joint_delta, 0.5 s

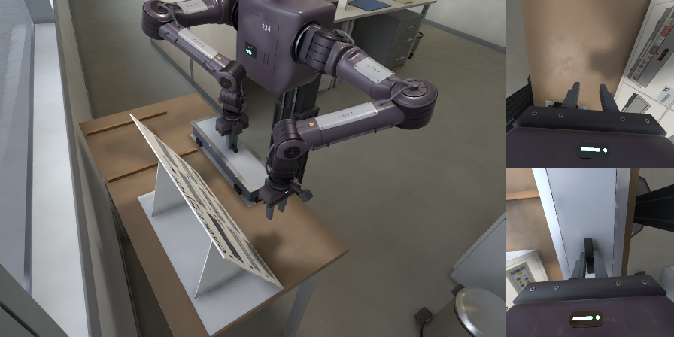R joints 94 0 -114 118 -68 -7 121, 257 29 82, 0 -1 -100, -99 10 0, 14. L joints 105 83 -124 119 -72 -8 34, 348 368 93, 0 0 -100, 100 0 0, 38. Torso joints 767. Base. Camera 815 758 830, -49 -53 -69, -77 63 6

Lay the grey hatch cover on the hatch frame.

R498506498501505497494537 L500500500500499500501500 B500500500
